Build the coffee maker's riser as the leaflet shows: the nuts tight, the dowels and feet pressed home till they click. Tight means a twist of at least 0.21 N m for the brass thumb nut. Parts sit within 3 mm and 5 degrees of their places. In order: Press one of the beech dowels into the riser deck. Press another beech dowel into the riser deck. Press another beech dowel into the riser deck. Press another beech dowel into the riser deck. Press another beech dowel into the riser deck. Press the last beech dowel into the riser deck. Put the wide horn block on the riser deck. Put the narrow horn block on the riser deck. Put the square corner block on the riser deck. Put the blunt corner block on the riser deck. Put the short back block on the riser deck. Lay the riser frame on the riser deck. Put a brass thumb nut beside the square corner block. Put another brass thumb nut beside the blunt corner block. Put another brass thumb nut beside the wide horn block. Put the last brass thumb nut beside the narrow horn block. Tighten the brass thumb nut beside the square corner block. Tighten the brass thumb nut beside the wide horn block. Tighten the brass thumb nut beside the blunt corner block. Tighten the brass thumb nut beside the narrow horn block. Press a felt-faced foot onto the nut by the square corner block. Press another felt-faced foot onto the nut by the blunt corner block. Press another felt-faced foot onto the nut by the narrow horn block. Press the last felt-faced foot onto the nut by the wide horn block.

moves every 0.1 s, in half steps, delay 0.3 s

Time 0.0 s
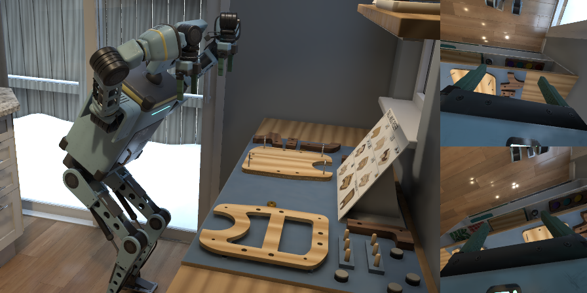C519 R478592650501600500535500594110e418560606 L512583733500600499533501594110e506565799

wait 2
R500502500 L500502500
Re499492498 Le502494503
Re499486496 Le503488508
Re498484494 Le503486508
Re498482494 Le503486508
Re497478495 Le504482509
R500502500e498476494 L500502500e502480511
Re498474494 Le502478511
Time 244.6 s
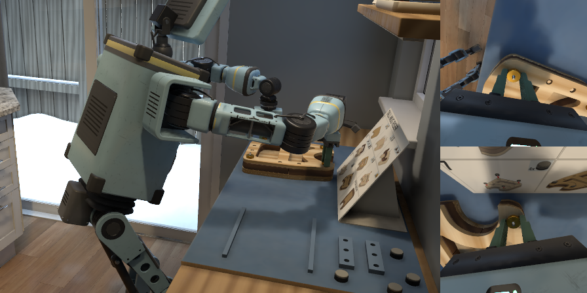C519 R604642626500600500487500401027e562594562 L556641691500600501598500482027e486579723

R500498500500614500500 L500498500500614500500
R500498500500614500500 L500498500500612500500e500498500
R500498500500614500500e498500501 L500498500500614500500
R500498500500592500500 L500496500500592500500
R500498500500548500500 L500496500500548500500
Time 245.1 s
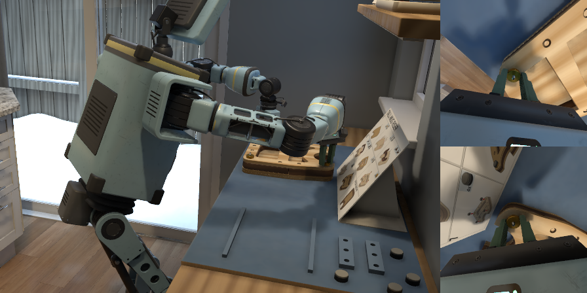C519 R605642626500600500407500463027e562596563 L556641691500600501532500405027e486581723

hold
hold
hold
hold
R500496500
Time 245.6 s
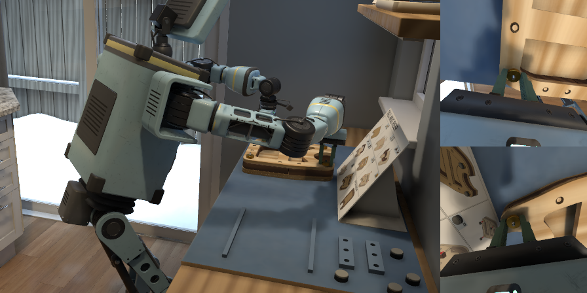C519 R605642626500600499404500526027e562597563 L556641691500600500470500405027e486580723

L500494500
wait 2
R500494500500452500510 L499492498500452500510
R500496500500404500507 L499492498500406500507
R499500498500388500500 L497498499500388500500e500494500
R499504498500388500500 L498506501500386500500
R500500500500386500500 L501502502500386500500
R498500501500386500500 L500502500500386500500e502496499
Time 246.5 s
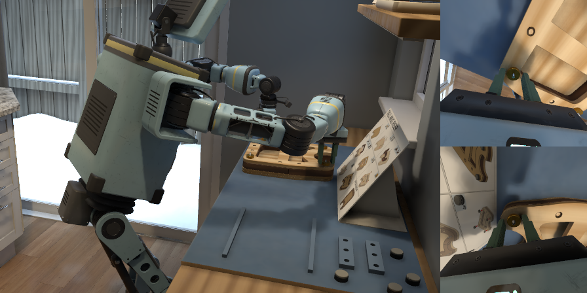C519 R605641626500600500402500481034e562596563 L556640691500600500514500401034e486580723

R498500501500386500500 L499500498500386500500
R500500500500386500500 L499498498500386500500
R500498500500386500500 L500500500500386500500e500496500
R500500500499386498500 L500500500500388500500
R500500500501386497500 L500500500500386500500e499490498
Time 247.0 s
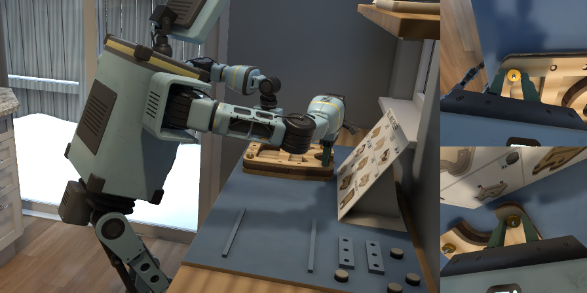C519 R604642626500600500469500405034e562594563 L556640691500600501593500464034e486579723

R500498500502386499500 L500498500500386500500
R500500500500386500500 L500498500500386500500
R500502500500386500500 L500502500500386500500
R500498500500388500500 L501500502500388500500e498492501
R500498500500388500500 L498500501499386498500
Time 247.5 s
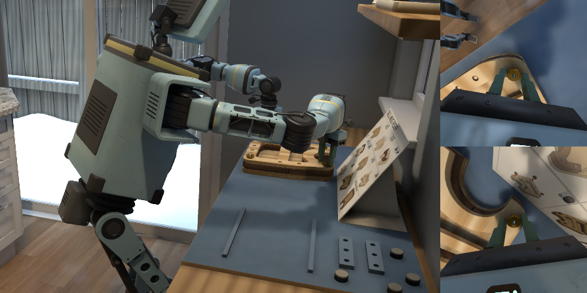C519 R604641626500600500568500427034e562592562 L556640691500600501576499564034e486578723

R500500500500386500500 L500498500500386500500
R500498500500384500500 L500498500500384500500e501492497
R502500499500382500500 L500500500500382500500
R500500500500384500500 L500500500500384500500
R500502500500386500500 L500502500500386500500e499490498
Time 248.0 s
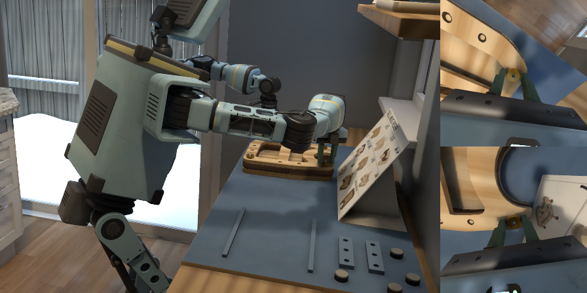C519 R604641626500600500597500524034e562591562 L556640691500600500481500598034e486577723

R500500500502386499500 L500500500502386499500
R500500500502386499500 L500498500502386499500
R499500498500386500500 L499500498499388498500
R500498500500386500490 L500500500499386498490e500490500
R500500500500388500500 L500500500500386500500
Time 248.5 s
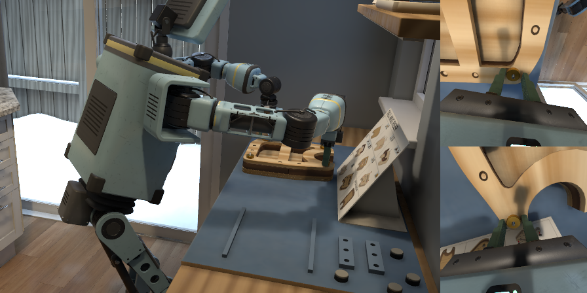C519 R605641626500600500524500597034e562590562 L556640691500600501404500529034e487575722

R500500500500392500500 L500500500500392500500
R500500500500462500500e500492500 L499500498500464500500
R500500500500552500500 L499500498500554500500e500498500
R500500500500602500500 L499500498500602500500
R500500500500614500500 L499500498500612500500
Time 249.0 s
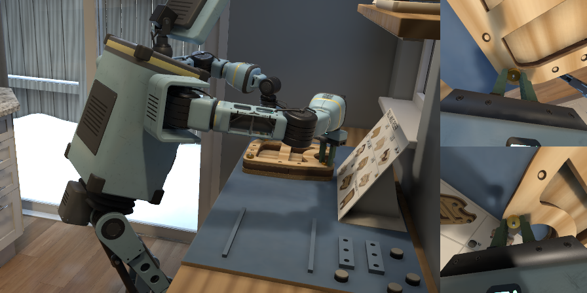C519 R605641626500600500433500574026e563589562 L556640691500600501423501436026e487574722

R500500500500614500500 L499500498498614501500e500504500
R500500500500614500500 L499500498499614503500
R500500500498614501500 L499498498501616502500
R500500500498614501500 L499498498500614500500
R500500500500614500500 L499498498498614501500e499506503
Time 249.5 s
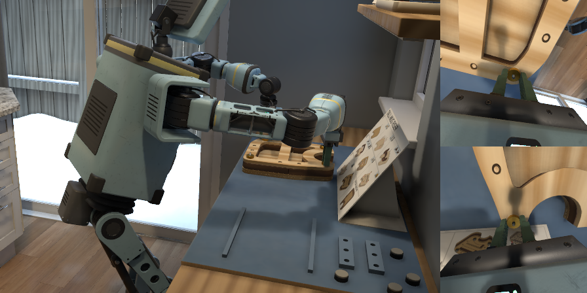C519 R605641626500600500520500598026e563589562 L556640691500600500403500525026e486575722

R500500500500616500500 L499498498498618501500
R500500500500618500500 L499498498500618500500e500502500
R500500500500618500500 L499498498500616500500
R499500498500614500500 L499498498500614500500
R499500498500614500500 L500498500500614500500e501504502
